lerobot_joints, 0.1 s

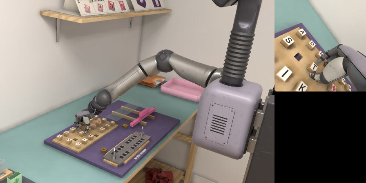R joints 102 13 35 70 75 27 -100, 642 -75 57, 0 0 -100, 100 0 0, 14, tips 13 21 104, 13 58 106, 5 36 62, -9 34 55. Torso joints 811. Base. Camera -90 898 726, 41 -84 -36, -87 -48 11
{"j1.pos": 101.6, "j2.pos": 12.7, "j3.pos": 34.6, "j4.pos": 69.6, "j5.pos": 75.2, "j6.pos": 26.8, "j7.pos": -100.5, "grip.pos": 18, "thumb_x.pos": 12.6, "thumb_y.pos": 20.5, "thumb_z.pos": 104.1, "index_x.pos": 12.7, "index_y.pos": 58.4, "index_z.pos": 105.5, "middle_x.pos": 5.1, "middle_y.pos": 36.3, "middle_z.pos": 61.9, "ring_x.pos": -8.5, "ring_y.pos": 33.6, "ring_z.pos": 55.5, "t1.pos": 810.6, "forward.pos": 0.0, "left.pos": 0.0, "turn_left.pos": 0.0}

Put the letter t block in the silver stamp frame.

{"j1.pos": 99.7, "j2.pos": 12.1, "j3.pos": 34.2, "j4.pos": 67.9, "j5.pos": 74.1, "j6.pos": 26.0, "j7.pos": -99.5, "grip.pos": 10, "thumb_x.pos": 12.6, "thumb_y.pos": 24.5, "thumb_z.pos": 104.1, "index_x.pos": 12.7, "index_y.pos": 52.4, "index_z.pos": 105.5, "middle_x.pos": 5.8, "middle_y.pos": 36.2, "middle_z.pos": 61.9, "ring_x.pos": -8.6, "ring_y.pos": 33.6, "ring_z.pos": 55.6, "t1.pos": 810.7, "forward.pos": -0.1, "left.pos": -0.1, "turn_left.pos": 0.0}
